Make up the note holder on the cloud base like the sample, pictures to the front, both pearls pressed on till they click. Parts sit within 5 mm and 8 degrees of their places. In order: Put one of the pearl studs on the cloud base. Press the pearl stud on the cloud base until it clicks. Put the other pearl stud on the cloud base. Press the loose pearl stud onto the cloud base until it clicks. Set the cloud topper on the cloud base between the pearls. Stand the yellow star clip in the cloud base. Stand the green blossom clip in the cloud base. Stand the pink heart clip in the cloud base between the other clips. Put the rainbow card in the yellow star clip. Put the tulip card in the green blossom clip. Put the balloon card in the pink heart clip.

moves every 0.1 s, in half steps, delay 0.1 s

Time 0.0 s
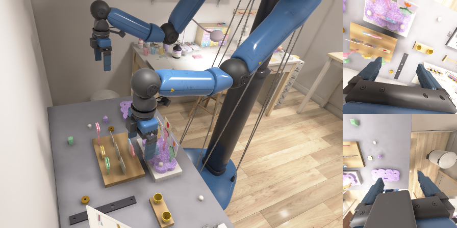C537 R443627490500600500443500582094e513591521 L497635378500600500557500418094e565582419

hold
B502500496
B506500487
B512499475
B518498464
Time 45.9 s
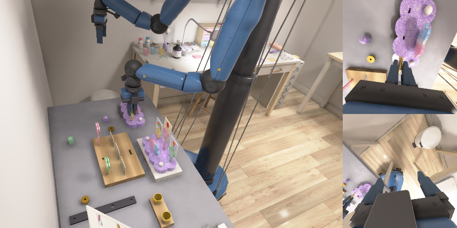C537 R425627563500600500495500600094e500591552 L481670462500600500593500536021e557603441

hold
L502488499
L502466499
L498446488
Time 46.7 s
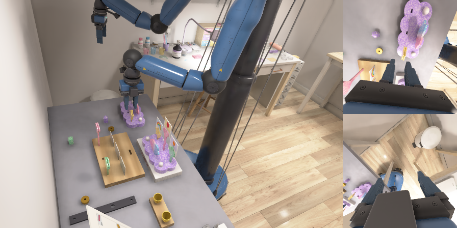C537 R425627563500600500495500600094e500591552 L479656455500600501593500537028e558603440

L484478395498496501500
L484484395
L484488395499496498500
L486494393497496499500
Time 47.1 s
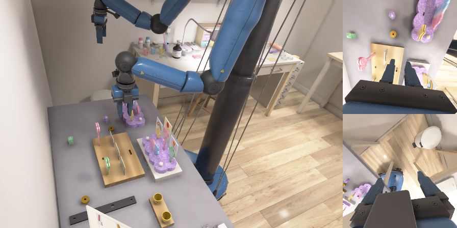C537 R425627563500600500495500600094e500591552 L476651433499600501592500539028e555603439

L486500393498496501500
L486506393
L486510393498498501500
L486516395497496499500
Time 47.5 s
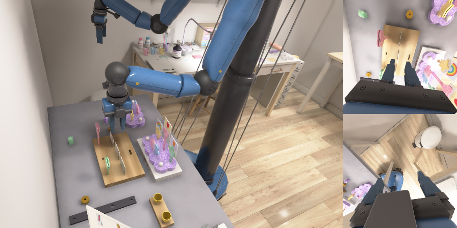C537 R425627563500600500495500600094e500591552 L473650410500600501591500541028e548602434

L488526398
L490536417
L493546445
L496548470
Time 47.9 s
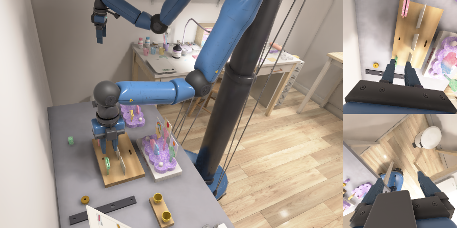C537 R424627563500600500495500600094e500591552 L470656388501600500590499543028e540599426

L499546490
L500534500
hold
L500502500
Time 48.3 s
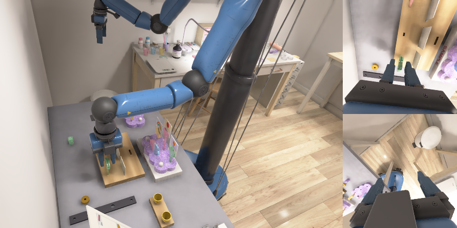C537 R425627563500600500495500600094e500591552 L469666384500600500590500543028e538598424

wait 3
L500500500500500500472
hold
L500498500
hold
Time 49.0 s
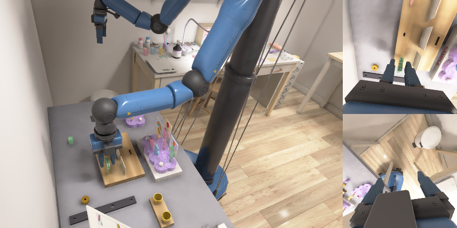C537 R425627563500600500495500600094e500591552 L469666384500600500590500543024e538598424

hold
hold
L500490500
L500474500
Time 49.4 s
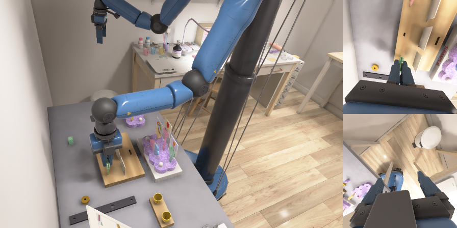C537 R425627563500600500495500600094e500591552 L469666384500600500590500543009e538598424

L501456508
L498440524
L496438548
L495450576
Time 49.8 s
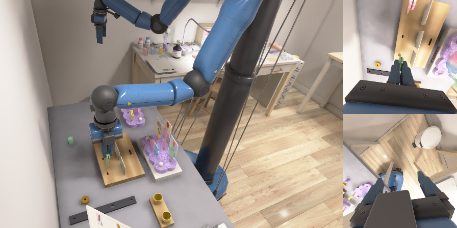C537 R425627563500600500495500600094e500591552 L469655388500600499590500543009e539599425

L495464595
L494474604
L495484599
L496492592
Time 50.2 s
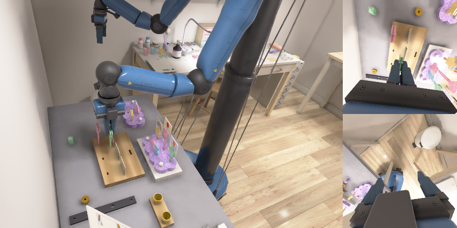C537 R425627563500600500495500600094e500591552 L467647409500600499590500543009e543600432

L499498589502500499500
L499500587503502497500
L499502587
L499502587503502497500
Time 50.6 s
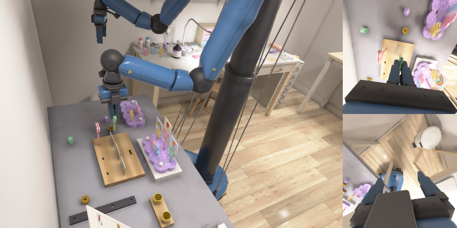C537 R425627563500600500495500600094e500591552 L467647428502600500591498542009e545601437

L500504591504502494500
L498504598504504494500
L498508604504504494500
L498510604504502494500
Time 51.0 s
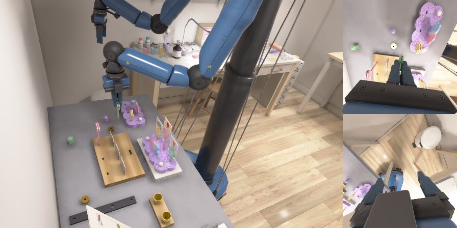C537 R425627563500600500495500600094e500591552 L467648450506600502592494540009e543601441

L500510604504502494500
L500512604504504494500
L500516602502504495500
L499522600502502495500
